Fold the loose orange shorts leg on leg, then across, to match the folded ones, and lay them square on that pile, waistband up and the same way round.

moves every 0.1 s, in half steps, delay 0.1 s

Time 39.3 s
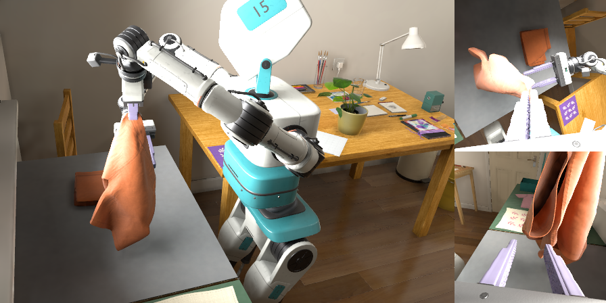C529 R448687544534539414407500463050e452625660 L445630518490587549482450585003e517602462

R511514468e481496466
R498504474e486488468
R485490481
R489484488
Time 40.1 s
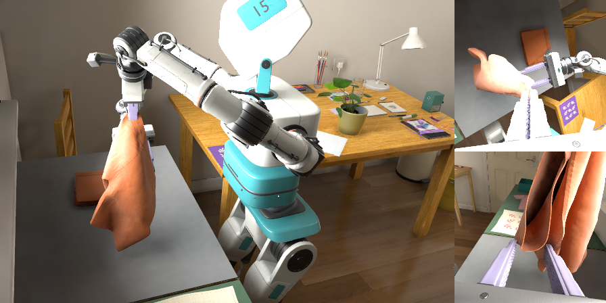C529 R448685536534539414407500463050e449620653 L445630518490586549482450585003e517601462

hold
R500500500
R500500500500500500488
hold
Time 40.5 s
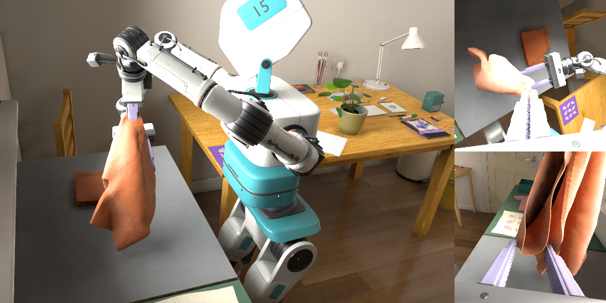C529 R448685536534539414407500463050e449620653 L445630518490586549482450585003e517601462

hold
hold
hold
hold
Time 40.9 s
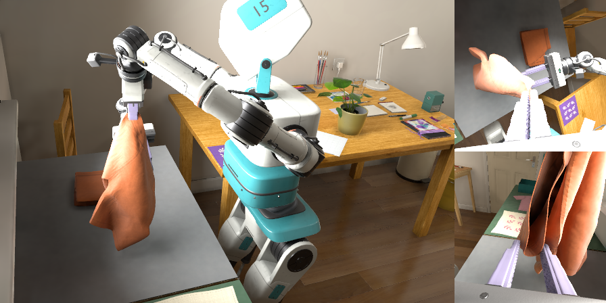C529 R448685536534539414407500463038e449620653 L445630518490586549482450585003e517601462

hold
hold
hold
hold
hold
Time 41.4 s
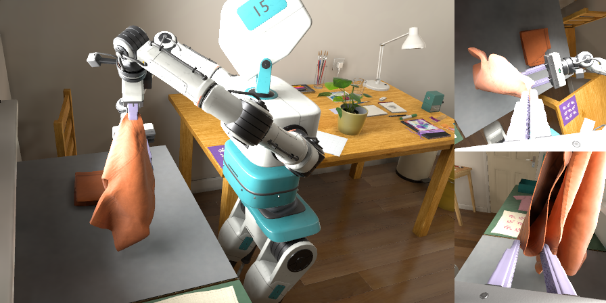C529 R448685536534539414407500463038e449620653 L445630518490586549482450585003e517601462

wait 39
R500500500500500500490
R500500500500500500490
R500500500500500500490
R500500500500500500494
hold
hold
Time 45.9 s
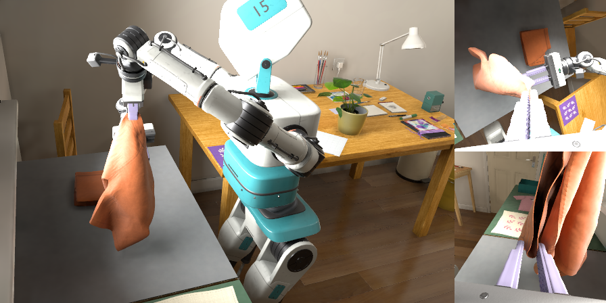C529 R448685536534539414407500463024e449620653 L445630518490586549482450585003e517601462

R500500500500500500490
hold
R500500500500500500497
hold
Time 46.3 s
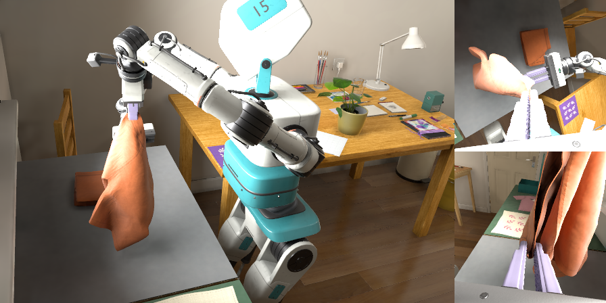C529 R448685536534539414407500463014e449620653 L445630518490586549482450585003e517601462

hold
hold
R500500500500500500495
R500498500500500500495
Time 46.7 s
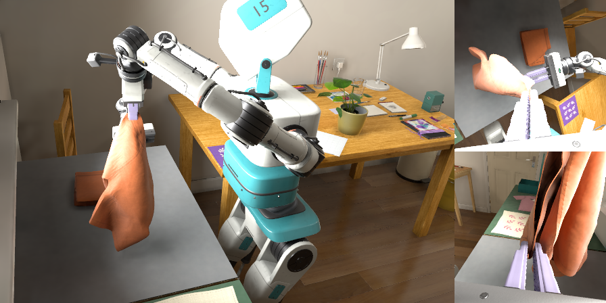C529 R448685536534539414407500463011e449620653 L445630518490586549482450585003e517601462

hold
R500500500
hold
hold
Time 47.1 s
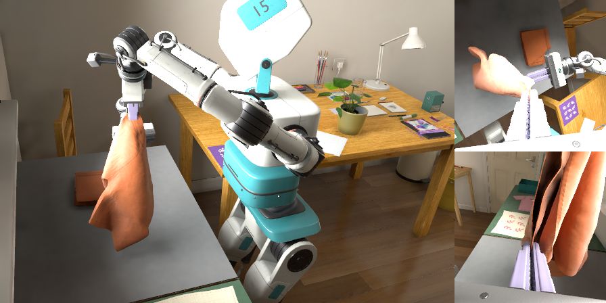C529 R448685536534539414407500463004e449620653 L445630518490586549482450585003e517601462

hold
hold
hold
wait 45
R490488502504502507500 L501500487504492501500
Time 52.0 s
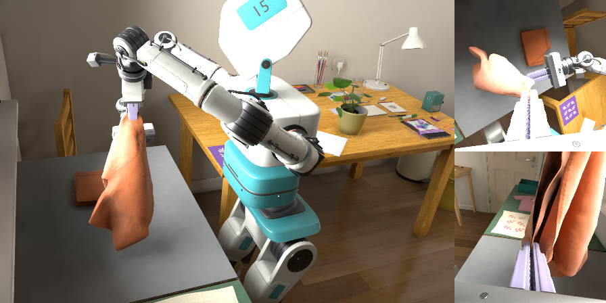C529 R448685536534539414407500463004e449620653 L445630518490586549482450585003e517601462

R483476504505504513500 L502500477508486500500
R481472505508504517500 L502500468511482501500
R479472505508504517500 L501502471511482501500
R477472506508502517500 L501502473511482501500
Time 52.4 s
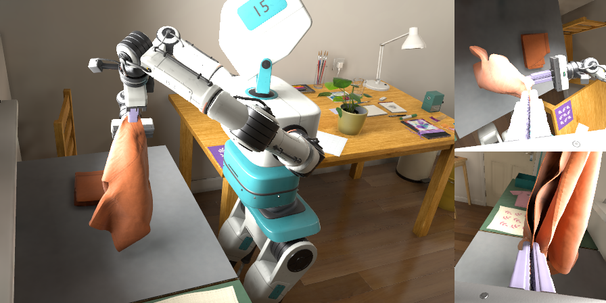C529 R445681537529545415407494465004e452614654 L445630514485584552476446580003e521603457

R477472506506502515500 L501502473510482500500
R479472505506504515500 L501502471508482500500
R479470505508504517500 L501502471509482502500
R479470507508504517500 L503500472511482501500
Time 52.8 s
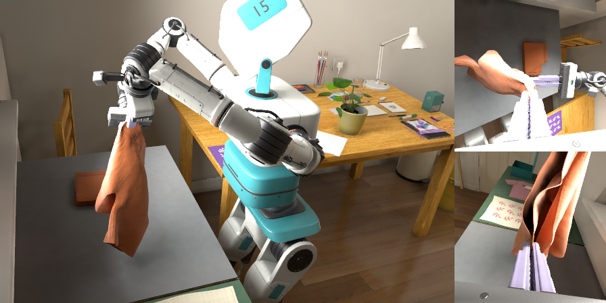C529 R440674538521552417407484467004e457606654 L446631508477580556465440572003e527606451

R479470505506504517500 L503500472511482501500
R479472505506504517500e523476501 L501504473510482500500e534510479
R481472505508504515500e519480501 L501506473510482500500e534510481
R484470502508504515500e518480500 L504506474511482501500
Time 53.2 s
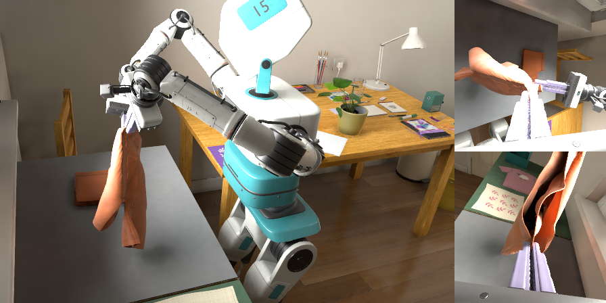C529 R436668539512559420409474468004e462599653 L446631502469575558457435562003e534609445

R487468497506504517500e520478497 L504508474509482502500
R489470497506504517500e521476495 L504512476509482502500
R491470496506504517500e521476493 L504514476511482501500
R491470496508504515500e521478493 L504514476511482501500
